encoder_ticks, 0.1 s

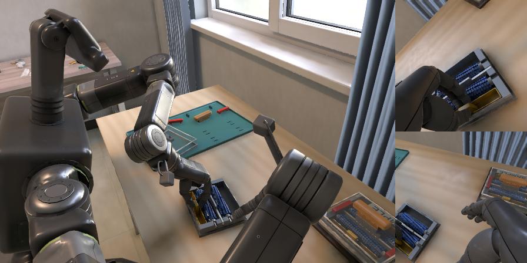R joints 101 87 -60 108 -62 80 -148, 445 -331 164, -32 54 -78, 95 15 -28, 96, tips 15 -12 123, 21 106 124, 4 106 125, -13 107 122, -28 104 102. L joints 120 -8 -94 112 69 -96 116, 378 -138 38, -7 1 -100, -99 8 7, 3, tips 15 -38 124, 23 -56 125, 7 -57 125, -10 -42 56, -22 -42 51. Torso joints 91. Base. Camera 199 -673 600, 30 79 -53, 91 -41 -9
3196,3037,1367,3279,1342,2961,369,96,15,-12,123,21,106,124,4,106,125,-13,107,122,-28,104,102,3412,1954,984,3323,2828,959,3362,3,15,-38,124,23,-56,125,7,-57,125,-10,-42,56,-22,-42,51,91,0,0,2048

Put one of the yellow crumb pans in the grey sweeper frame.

3196,3037,1367,3279,1342,2961,369,96,15,-12,123,21,106,124,4,106,125,-13,107,122,-28,104,102,3412,1954,984,3323,2829,959,3362,3,15,-37,124,24,-56,125,7,-57,125,-10,-42,56,-22,-42,50,91,0,0,2048
